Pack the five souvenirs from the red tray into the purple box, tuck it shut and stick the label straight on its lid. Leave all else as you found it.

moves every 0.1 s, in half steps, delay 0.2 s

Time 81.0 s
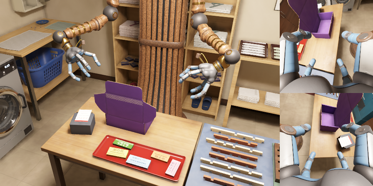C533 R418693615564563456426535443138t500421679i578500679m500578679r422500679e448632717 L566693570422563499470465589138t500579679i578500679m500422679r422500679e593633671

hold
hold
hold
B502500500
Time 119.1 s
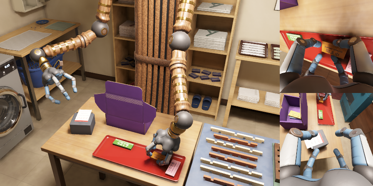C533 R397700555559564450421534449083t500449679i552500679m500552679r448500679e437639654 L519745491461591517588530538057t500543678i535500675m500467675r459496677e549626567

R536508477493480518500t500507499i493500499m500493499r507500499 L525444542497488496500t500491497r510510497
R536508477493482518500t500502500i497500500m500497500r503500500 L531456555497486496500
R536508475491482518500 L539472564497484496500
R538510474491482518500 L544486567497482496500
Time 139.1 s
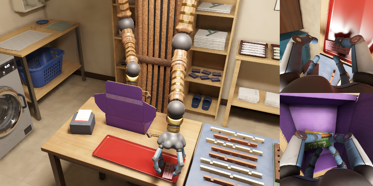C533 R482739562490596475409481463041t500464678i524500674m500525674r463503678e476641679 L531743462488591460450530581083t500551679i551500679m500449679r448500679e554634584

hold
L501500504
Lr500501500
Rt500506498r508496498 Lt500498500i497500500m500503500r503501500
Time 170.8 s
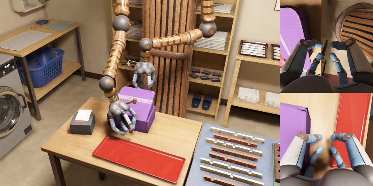C533 R481742533539587469419516443045t500468679i533500679m500533679r468500679e471628643 L504723614496599488456509589045t500532679i532500678m500468679r468500679e604641656

R502498508 L486518462506500499500i504498502m503499501
Rr499496501 L483520454508500498500i506497502m505498501
L481518455509500496500i507496503
Rr499495501 L484512458513500495500m505498501
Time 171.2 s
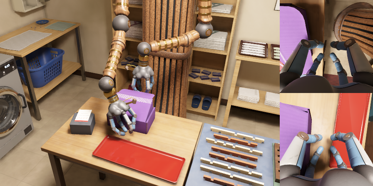C533 R481741532540586469420516442045t500468679i533500679m500533679r469503678e471627642 L502727608497600492456506589043t500532679i528503677m497469678r468500679e598642655

L488506468521500492500i506497502
Rr499496500 L491500477529498490500
L494492489533500490500
L497488494533500490500i504498501m500499500
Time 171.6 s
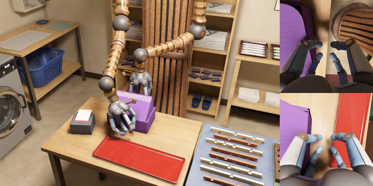C533 R481741532540586469420516443045t500468679i533500679m500533679r468500679e471628643 L499730599501600503456498590045t500532679i532500679m501468679r468500679e586642650

L500486498532500488500m498500500
L500484498532500488500i503499500
L500486498530498488500i502499500
L498490498525498491500
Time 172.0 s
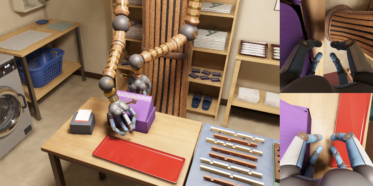C533 R481741533539587469420516443045t500468679i533500679m500533679r468499679e471628643 L499728598509596527455480587046t500532679i534499680m502467679r468500679e573641644

Rr499499500 L497504493502500498500i502499500
L497522486480498504500
L499532494480498504500m500500499
L503532504488498502500i502498500
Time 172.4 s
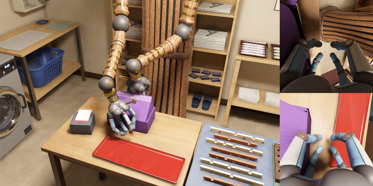C533 R481741532540586469420516443045t500468679i533500679m500533679r468500679e471627643 L498726598512591539454471584045t500532679i533500679m500467679r468500679e566640639

Rr499496500 L504532509496498501500
L507530515i501498500
Rr499497500 L508528519
L508524519504500497500
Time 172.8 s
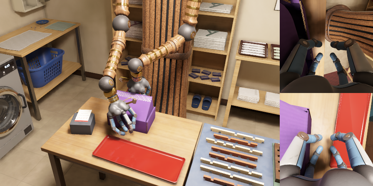C533 R481741533540586469420516443045t500468679i533500679m500533679r468500679e471628643 L498734598509596528455479587045t500532679i533500679m500468678r468500679e571641643

L508516519509500496500i500498500
Rr498499500 L508508519517498495500
L506502519521498492500
L505498517521500492500
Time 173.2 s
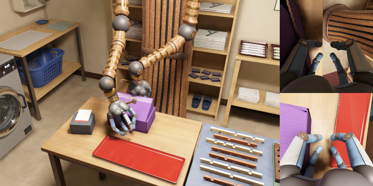C533 R481741533539587469419516443045t500468679i533500679m500533679r468499679e471628643 L500738602510595530455477586045t500532679i533500679m500468678r468500679e571641643

L504496511515500495500i499501500
Rr499500500 L503498506509498496500
hold
hold
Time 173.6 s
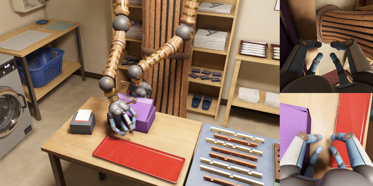C533 R481741533539587469419516443045t500468679i533500679m500533679r467499679e471628643 L501738606514590542454468583045t500532679i533499679m500468678r468500679e566640640

R487476496499498504500t500497500i503500500m500503500r496499500 L503474506498500498500i500501500
R472454491500494510500t500496500r495499501 L503446507492500502500
R454454505502490520500t500497500r497500500 L501438494481500506500
R442470526501484528500 L495444476471500510500
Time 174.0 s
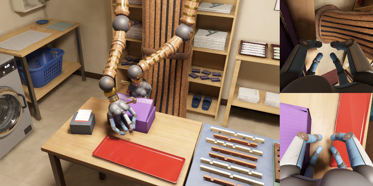C533 R480740532538587469420515443046t500467679i533500679m500533679r466499679e471628644 L501736606514590542453469583045t500532679i532499679m500468678r468500679e568640641

R437478533502482530500r501501500 L492446469467500510500
R436480535502480530500 L492448467465500511500
R435482533502480532500 L489452465463500511500
R435482533502482532500 L489454465464500513500
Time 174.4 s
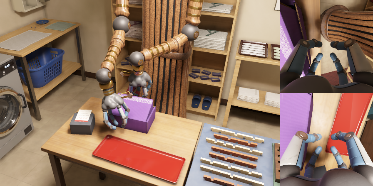C533 R468732536525593474425502434052t500464679i535500679m500535679r463499679e471632651 L500723601508597524455482587045t500532679i533500679m500468678r468500679e578642646

R437480533502482532500 L489456463464500513500
R437482535502480532500 L490462461463500511500
R440482536502480532500 L488468458463500511500
R441482534502480530500 L487478452463500511500
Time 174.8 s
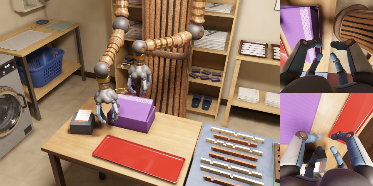C533 R451728544504597477439484423052t500464679i535500679m500535679r464500679e470636660 L497712590497600494455505589045t500532679i533500679m500468678r468500679e588642651

R446486535502480530500 L480498441464500513500
R448488535500480531500 L481518436466500513500e509500496
R452488536498478531500 L490540461475500509500e511500496
R458488537498478529500 L499554494487502505500
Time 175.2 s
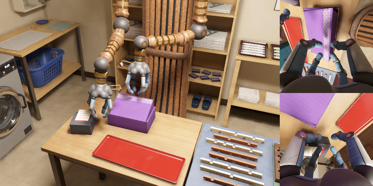C533 R439725550488597478454474415052t500464679i535500679m500535679r464500679e470638666 L493709580490595471454522586045t500532679i533500679m500468678r468500679e590642652

R463490538498478529500 L507556515
R465492537496476529500 L510550522
R471496538495476527500 L508542521t500501501
R477496537495476525500 L505534515
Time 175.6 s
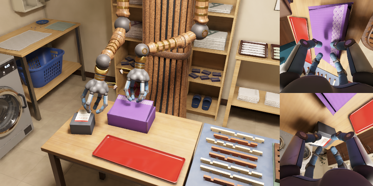C533 R428722558469591471479464409052t500464679i535500679m500535679r464500679e471641681 L492720575486591460454530583044t500531678i533500679m500468678r468500679e593642652

R483498536492474524500 L504526509
R487500537492472524500 L503520506t500502501
R493502538492472522500 L503512506
R497504537492472520500 L503504504t500503501
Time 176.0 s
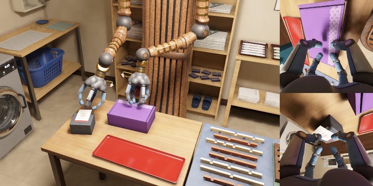C533 R423721565461584462501459409052t500464679i535500679m500535679r464500679e473642692 L493727578486591460454530583044t500531678i533500679m500468678r468500679e594642653

R499506539490472520500
R501510538488470521500
R501512536485470519500
R497514537485472515500e491490559 Lt500504502
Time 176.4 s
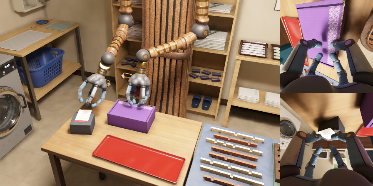C533 R421722573458575449527456414052t500464679i535500679m500535679r464500679e475642707 L493728578486591460454530583044t500531678i533500679m500468678r468500679e594642653

R495520536482472514500
R494526532480472510500 L502496502
R491530528476478505500 L502476500
R488532523475482499500 L502454500
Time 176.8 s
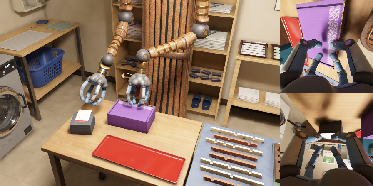C533 R421726580464561430553451430052t500464679i535500679m500536679r464500679e472640722 L493728578486591460454530584044t500531679i533500679m500468678r468500679e594642653

R487532517477484496500 L507448495503500506500t500499499
R486530513479488496500 L521454482507502515500t500498499
R488526511481490496500 L531460472512506520500t500498499
R495516507487494498500 L538472466515508526500
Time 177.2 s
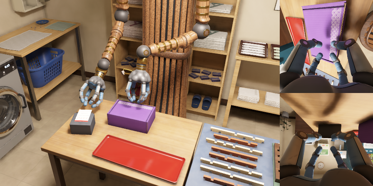C533 R418733584474548416561441447052t500464679i535500679m500536679r464500679e463639723 L494719577483591462453527584047t500534680i533500679m500468678r468500679e598641654

R503506504496498499500 L541482461516506529500
L543488461516506531500e536494505
R502498502 L545490461516508531500e529496501
L543490459516508529500e516498499
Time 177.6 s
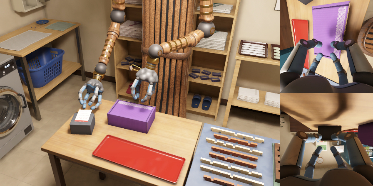C533 R417736585478542412562436454052t500464679i535500679m500536679r464500679e460639722 L501714570464589473454508588046t500533679i533500679m500468678r468500679e606640656

L543490461516508529500
L541490461516508531500
L539492462516506529500
L534492467516506528500
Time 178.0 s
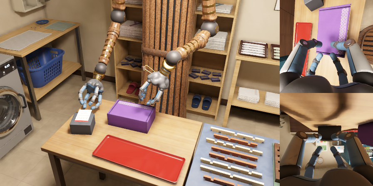C533 R417736585478542412561436454052t500464679i535500679m500536679r464500679e460639722 L510711562444581487460487591046t500533679i533500679m500468678r468500679e608640656

L529492472513506524500
L519494484507504515500
L507496495
hold
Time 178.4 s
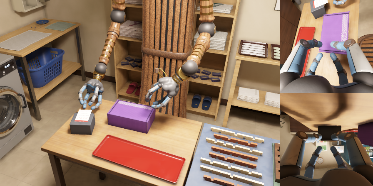C533 R417736585478542412561436454052t500464679i535500679m500536679r464500679e460639722 L516710555430571497467472590046t500533679i533500679m500468678r468500679e603641653

hold
L501500504
hold
R502498500t500502500i498500500m500497500r502500500 Lt500497500i498500500m500501501r503500500
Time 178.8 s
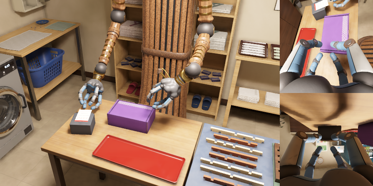C533 R417736585478542412561436454052t500464679i535500679m500536679r464500679e460639722 L516709554428569498469470590046t500533679i533500679m500468678r468500679e602641652

R501498484t500505500i495500500m500495500r505500500 Lt500495500i496500500m500504501r504500500
R499498465m500495500r505500500 Li496500500m500504500
R498500458t500505500i495500500m500494500r505500500 Lt500496498i495500498m500505498r506500498
R498500460t500505500i495500500m500494500r505500500 Lt500499500i498500500m500502500r501500500
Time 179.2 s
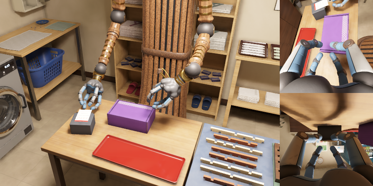C533 R417735582478542412562436454046t500467679i533500679m500533679r467500679e460639721 L517709554428569498469470590040t500529679i530500679m500469679r470500679e602641652

R499498464t500505500i495500500m500494500r505500500 Lm500501500
R498498470t500505500i495500500m500494500r505500500 Lt500501501
R499498482t500505500i495500500m500494500r506500500
Rt500505500i495500500m500494500r506500500
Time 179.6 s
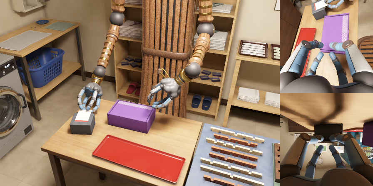C533 R417736573479542412562436454033t500473679i527500679m500526679r473500679e459640712 L516709554428570498469470590036t500527679i528500679m500472679r472500679e602641652

Rt500505500i495500500m500494500r506500500
Rt500505500i495500500m500494499r506500499
Rt500505500i494500499m500493499r506500499
Rt500505500i494500500m500494500r506500500
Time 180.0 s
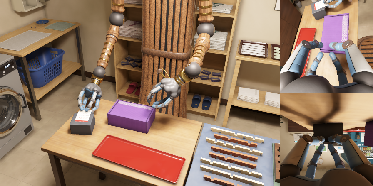C533 R416736571478542412561436454020t500480679i522500679m500519680r479500679e459641710 L516709554428569498469470590036t500528679i528500679m500472679r472500679e602641652

Rt500505500i495500500m500495500r505500500
Rt500505500i495500500m500494500r505500500
Rt500501500i494500500m501499499r506500500
Rt500499500i494500500r501500500
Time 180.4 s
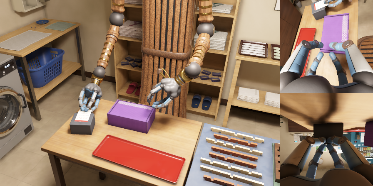C533 R416736571478542412561436454008t500486679i515500679m499514680r485500679e459641710 L516709554428569498469470590036t500528679i528500679m500472679r472500679e602641652

Rt500499499i493500499
R500498500i492500498
R498484500t500505498i491500495m501493497r510499496
R498466500t500510496i485500491m501486493r517499492
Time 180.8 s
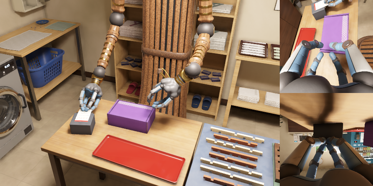C533 R417736572478542412562436454009t500485679i513500681m499514679r485501680e459641710 L517709554428569498469470590036t500528679i528500679m500472679r472500679e602641652

R498450500t500513493i480500486m501481488r522500487
R502440502m501482489r519501488
R502430502i482500488
R502424502t500506497i487500493m500489494r513501493
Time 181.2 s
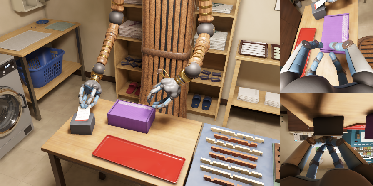C533 R416728571478542412561436454003t500488678i510500679m499511678r489499679e458640715 L516709554428569498469470590036t500528679i528500679m500472679r472500679e602641652

R511422502500500500500
R523424502502502500500t500508495i486500491m500487492r514501491
R549440503504504499500t500509495i484500490m500485491r517501490e518496527
R576458504507508497500t500510494i482500489m500483490r518501489e538502519
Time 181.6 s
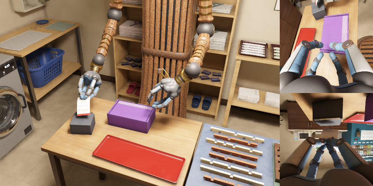C533 R418712572478543413561436453003t500488678i510500679m500511678r489500679e454637724 L516709554428569498469470590036t500528679i528500679m500472679r472500679e602641652

R594478502509512496500i482500489r518501489e554506508
R602494501509512496500m500484490
R604500500510512498500
R602504502510512498500
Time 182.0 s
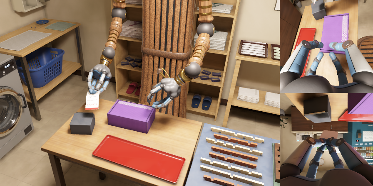C533 R437705573473550418555438444003t500488678i510500679m500511678r490500679e464637729 L517709554428569498469470590036t500528679i528500679m500472679r472500679e602641652

R603506504507512497500
R603512504504510499500t500507496i487500492m499489494r513502493e523506481
R601516505498510502500e516506479
R601520505494508503500
